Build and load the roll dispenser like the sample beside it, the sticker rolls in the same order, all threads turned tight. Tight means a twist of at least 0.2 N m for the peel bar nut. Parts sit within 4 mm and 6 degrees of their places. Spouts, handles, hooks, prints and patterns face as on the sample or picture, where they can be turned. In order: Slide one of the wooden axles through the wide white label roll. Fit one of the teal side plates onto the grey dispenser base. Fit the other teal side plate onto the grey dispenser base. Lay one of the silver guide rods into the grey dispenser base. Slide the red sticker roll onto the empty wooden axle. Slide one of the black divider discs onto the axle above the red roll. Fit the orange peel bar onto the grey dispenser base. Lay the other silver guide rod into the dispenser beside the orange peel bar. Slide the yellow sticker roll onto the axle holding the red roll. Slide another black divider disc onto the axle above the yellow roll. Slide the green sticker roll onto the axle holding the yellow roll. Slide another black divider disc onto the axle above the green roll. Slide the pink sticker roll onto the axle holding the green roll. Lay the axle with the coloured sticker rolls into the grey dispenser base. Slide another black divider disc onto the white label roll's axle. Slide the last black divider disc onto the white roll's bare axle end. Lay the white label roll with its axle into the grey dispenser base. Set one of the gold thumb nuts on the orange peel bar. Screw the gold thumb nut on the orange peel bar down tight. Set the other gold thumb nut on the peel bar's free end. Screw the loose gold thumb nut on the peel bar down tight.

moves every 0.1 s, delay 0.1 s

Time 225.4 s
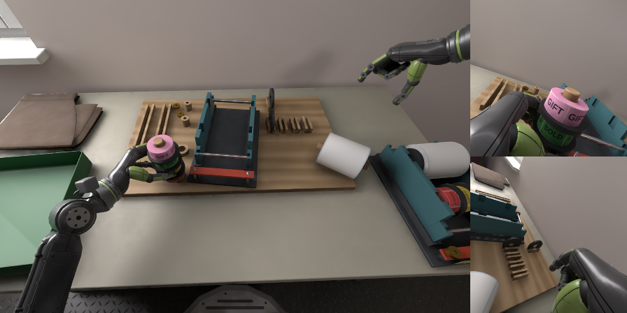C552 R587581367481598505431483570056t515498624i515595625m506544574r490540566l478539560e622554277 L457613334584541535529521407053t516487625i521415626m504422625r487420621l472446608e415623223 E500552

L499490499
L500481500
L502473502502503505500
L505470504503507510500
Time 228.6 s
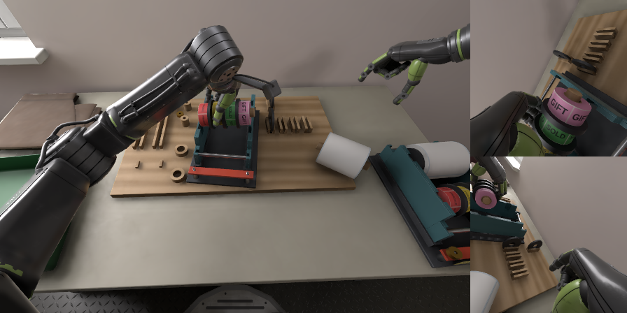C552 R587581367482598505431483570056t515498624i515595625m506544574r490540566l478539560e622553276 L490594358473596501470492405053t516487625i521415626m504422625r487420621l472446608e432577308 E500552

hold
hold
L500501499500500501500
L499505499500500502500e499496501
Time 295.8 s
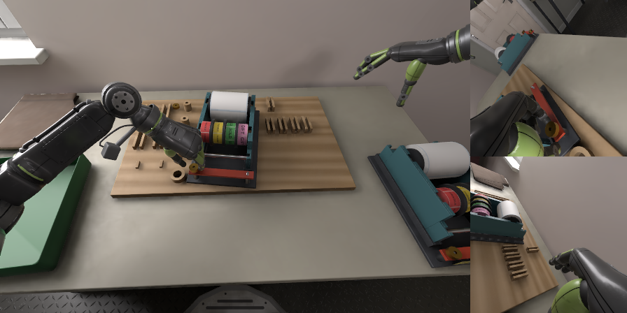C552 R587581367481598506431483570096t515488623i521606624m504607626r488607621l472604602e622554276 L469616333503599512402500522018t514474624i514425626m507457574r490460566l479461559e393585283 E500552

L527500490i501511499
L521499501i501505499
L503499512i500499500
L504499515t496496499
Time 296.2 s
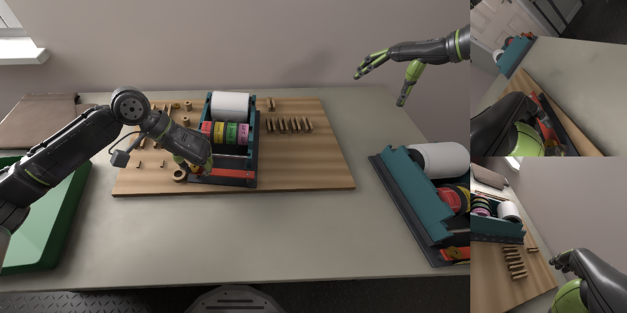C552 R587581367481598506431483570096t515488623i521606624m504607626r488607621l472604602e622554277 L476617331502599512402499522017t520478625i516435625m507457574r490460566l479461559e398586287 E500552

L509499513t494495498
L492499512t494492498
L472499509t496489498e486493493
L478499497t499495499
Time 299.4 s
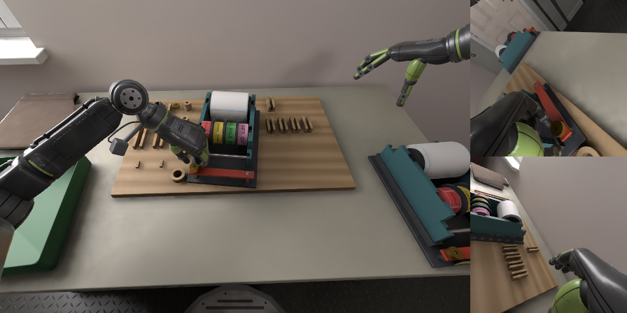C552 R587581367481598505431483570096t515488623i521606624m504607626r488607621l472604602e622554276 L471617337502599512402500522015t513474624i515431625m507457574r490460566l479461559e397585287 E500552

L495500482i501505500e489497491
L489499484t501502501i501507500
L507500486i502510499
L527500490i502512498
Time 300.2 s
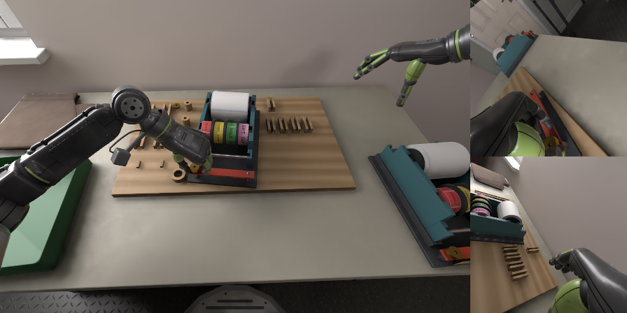C552 R587581367481598506431483570096t515488623i521606624m504607626r488607621l472604602e622554277 L475617332502599512402499522017t519478625i516435625m507457574r490460566l479461559e397586287 E500552

L491499512
L472499508t497491498
L478499497t500496499
L495499486t501500500
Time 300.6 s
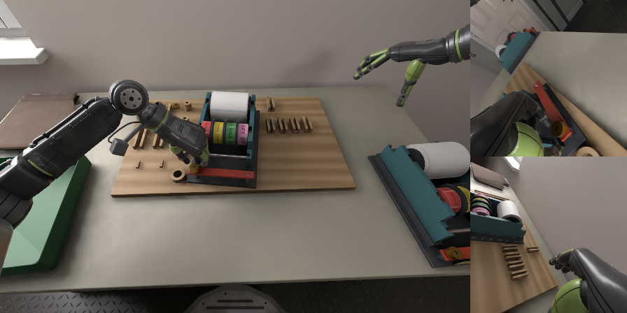C552 R587582367481598505431483570096t515488623i521606624m504607626r488607621l472604602e622554276 L470617337503599512402500522016t514473624i514428626m507457574r490460566l479461559e396585286 E500552

L494500483t501502501i501506500
L490500484i502508500
L507500486i502510499
L527500490i502512498
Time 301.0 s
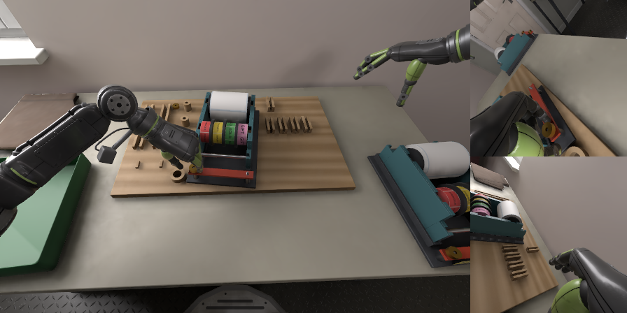C552 R587581367481598506431483570096t515488623i521606624m504607626r488607621l472604602e622554277 L468617331502599512402500522018t514475625i515426626m507457574r490460566l479461559e393585283 E500552

L521499501
L503499512i500499500
L503499515i499497501
L508499514t496495499
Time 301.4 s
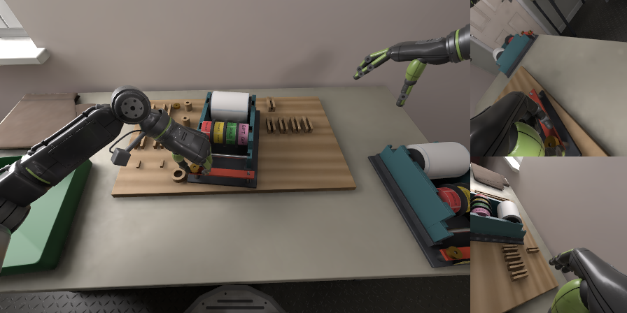C552 R587581367481598506431483570096t515488623i521606624m504607626r488607621l472604602e622554277 L475617333502599512402499522018t518479625i516434625m507457574r490460566l479461559e398586288 E500552

L491499512t496493498
L472499508t497491498
L477499497t500496499
L495499486t501500500
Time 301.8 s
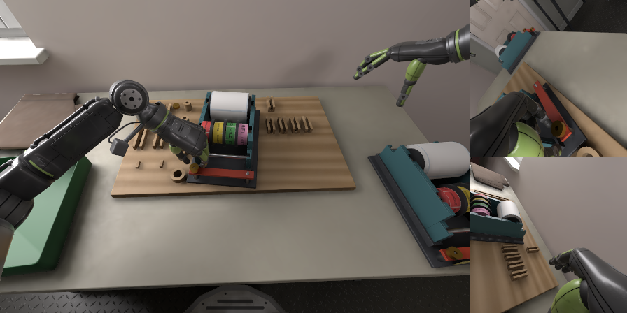C552 R587582367481598505431483570096t515488623i521606624m504607626r488607621l472604602e622554276 L471617337502599512402500522015t514474624i515432626m507457574r490460566l479461559e397585287 E500552

L495500483t501502501i501506499
L490500484i502508499
L507499486i502510498
L527499490i502512498e512502511
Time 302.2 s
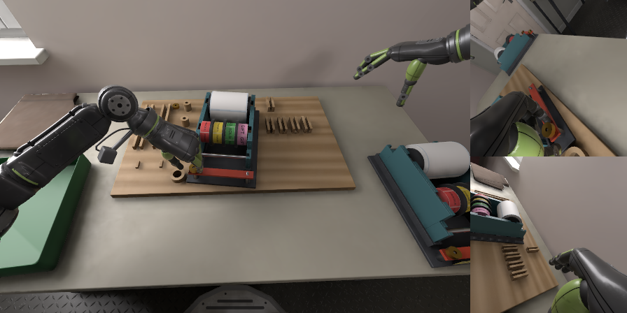C552 R586581367481598506431483570096t515488623i521606624m504607626r488607621l472604602e622554277 L468617331502599512402500522018t515475625i515426626m507457574r490460566l479461559e393586283 E500552

L521499501i501505499
L501499512499500500500i500499501
L491499512494500501500t497496499i499497501
L491499508489500502500t496495499
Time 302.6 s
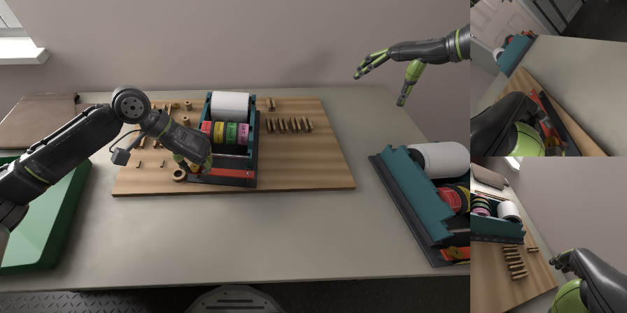C552 R587581367481598506431483570096t515488623i521606624m504607626r488607621l472604602e622554277 L474617333502599511402499522017t517477625i516434625m507457574r490460566l479461559e398585288 E500552

L494499502491500502500
L497499500t500499500
Lt501501500
hold
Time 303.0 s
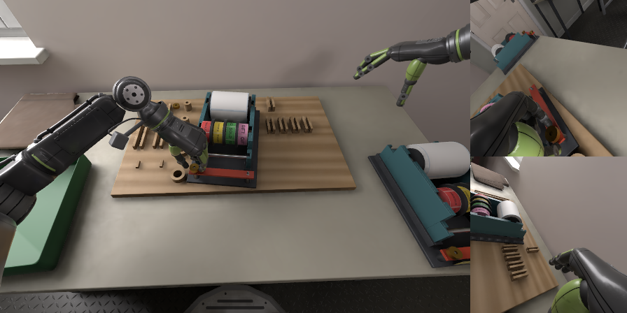C552 R587581367481598506431483570096t515488623i521606624m504607626r488607621l472604602e622554276 L472617334500600500402500522014t515474624i515432626m507457574r490460566l479461559e399584290 E500552

L499499499501500499500
L496500499507500498500
L493500497512500497500
L487499493510500498500
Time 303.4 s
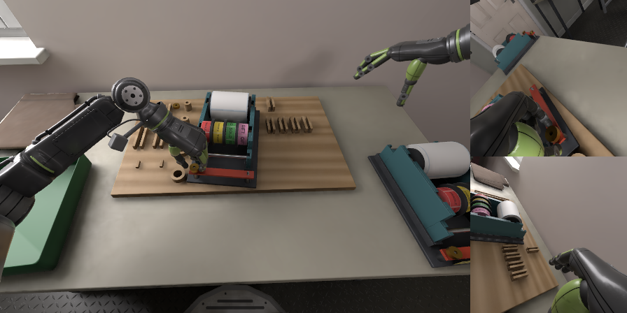C552 R587581367481598506431483570096t515488623i521606624m504607626r488607621l472604602e622554276 L472617334502600507402500522016t515475624i515431626m507457574r490460566l479461559e396585286 E500552

L486499490
L506500488i501506499
L527500490i501509498
L521499501i501504499
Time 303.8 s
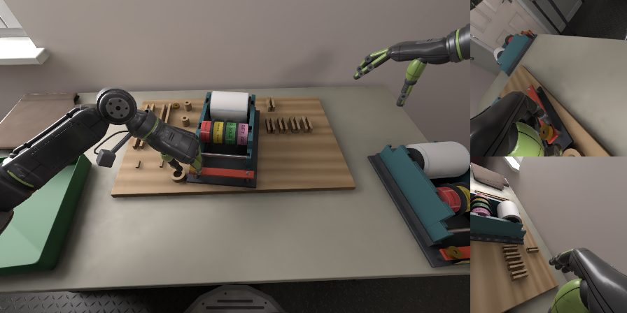C552 R587581367481598506431483570096t515488623i521606624m504607626r488607621l472604602e623554277 L473617330503599513402500522016t515475624i515431626m507457574r490460566l479461559e396586285 E500552

L503498512i499500500
L503499515t496495499i500499500
L508499514t494495499i500499500
L491499512t493491499
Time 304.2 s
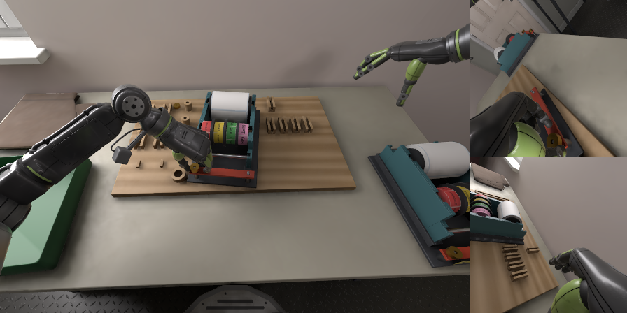C552 R587581367481598506431483570096t515488623i521606624m504607626r488607621l472604602e623554277 L476617334502599513402499522021t520481625i515432625m507457574r490460566l479461559e398586288 E500552

L472499509t495489498
L478499498t499495499
L496499486t501500500
L495500482t502502501i501505500
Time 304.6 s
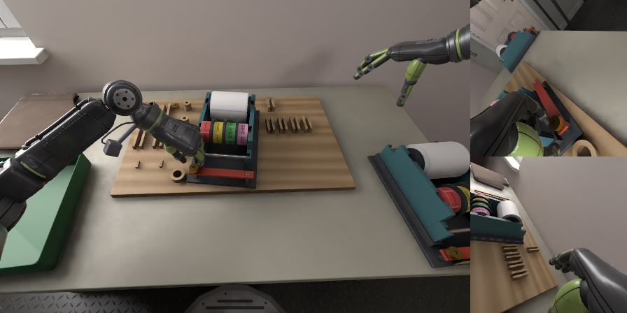C552 R587581367481598505431483570096t515488623i521606624m504607626r488607621l472604602e622554276 L470617336503599514402500522015t513472623i514427626m507457574r490460566l479461559e395585285 E500552

L490500484i501506500
L507499487i501508499
L527499490i501510499
L521499501i500504499
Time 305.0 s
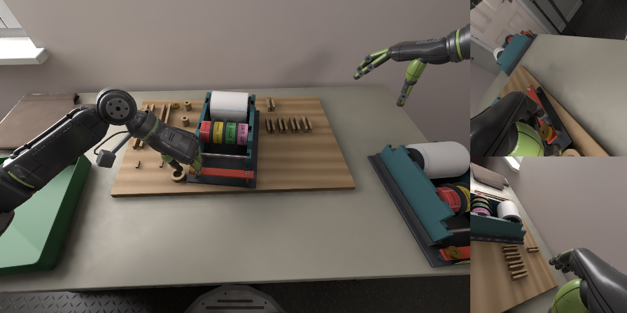C552 R587581367481598506431483570096t515488623i521606624m504607626r488607621l472604602e623554277 L473617330503599513402500522015t515474624i515432625m507457574r490460566l479461559e396586285 E500552

L503499512i500499500
L503499515
L509499514t494495499
L492499512t494492498
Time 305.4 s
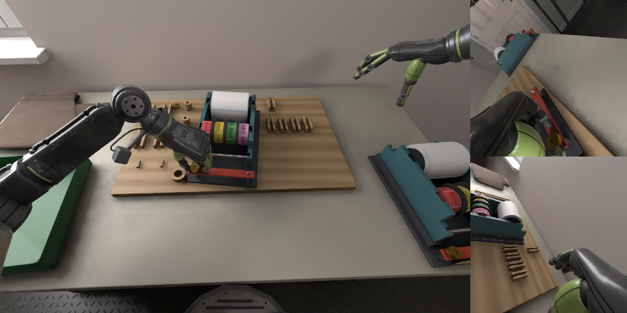C552 R587581367481598506431483570096t515488623i521606624m504607626r488607621l472604602e623554277 L476617334502599513402499522022t519482626i515433625m507457574r490460566l479461559e400586289 E500552

L472499509t495489498
L477499498t499495499e485494490
L495500486t501500500
L495500482t502502501
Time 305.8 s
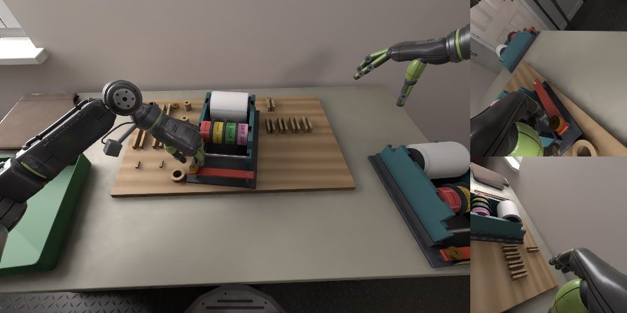C552 R587581367481598505431483570096t515488623i521606624m504607626r488607621l472604602e622554276 L470617337503599513402500522015t513472624i514428626m507457574r490460566l479461559e396585286 E500552

L490500484i502507499
L507500487
L527500490i501511499
L521499500i500504500
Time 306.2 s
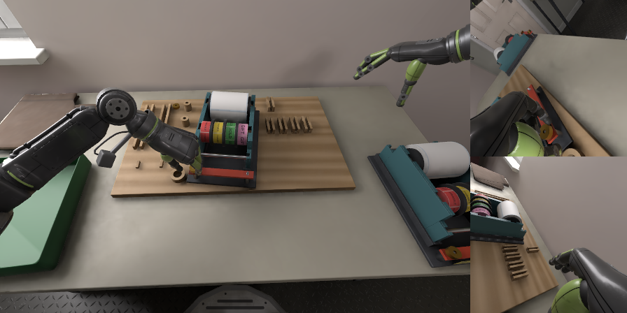C552 R587581367481598506431483570096t515488623i521606624m504607626r488607621l472604602e623554277 L472618330503599513402500522015t515474625i516432625m507457574r490460566l479461559e396586285 E500552

L503498511i499499500
L503499515t497495499
L509499515t495495499
L492499513t494492498i500498500
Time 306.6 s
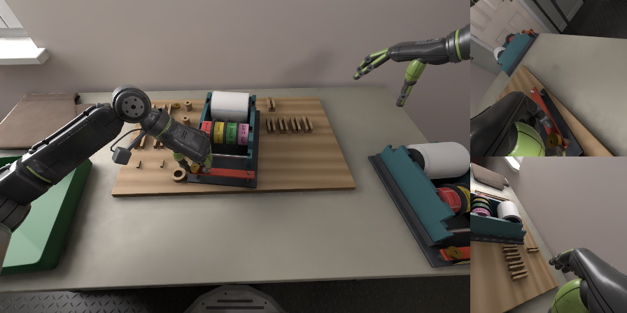C552 R587581367481598506431483570096t515488623i521606624m504607626r488607621l472604602e623554277 L476618334502599513402499522022t520482626i515433625m507457574r490460566l479461559e400586289 E500552

L472499509t494489498
L478499497t498495499
L498499487499500500500t501500500
L507499488493501502500t502502501i501505500
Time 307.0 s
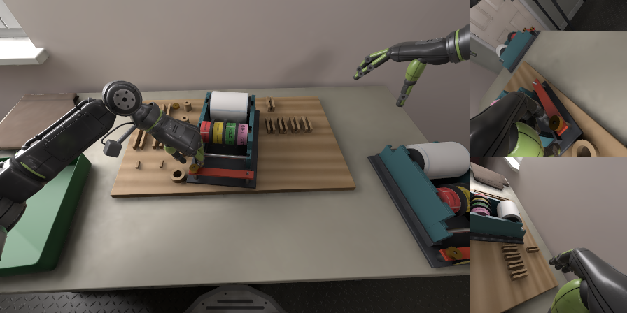C552 R587582367481598505431483570096t515488623i521606624m504607626r488607621l472604602e622554276 L470617337503599513402500522015t513473624i514427626m507457574r490460566l479461559e396585286 E500552

L507499494488501503500i501506500
L504499499491500502500
Li500501500
L500499499i500499500
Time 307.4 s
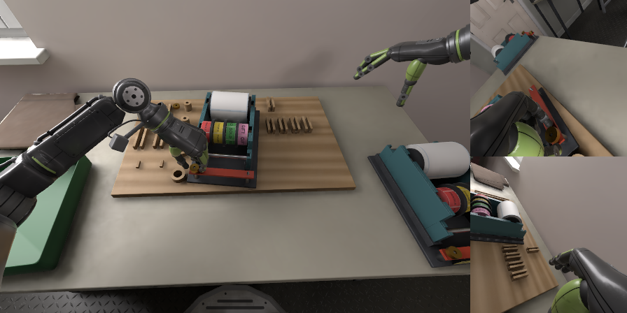C552 R587581367481598506431483570096t515488623i521606624m504607626r488607621l472604602e622554276 L472617334500600501402500522015t515475625i515433626m507457574r490460566l479461559e399585289 E500552

hold
hold
Lt500504501i500494501m499500505
Lt500515502i500482502m498495522
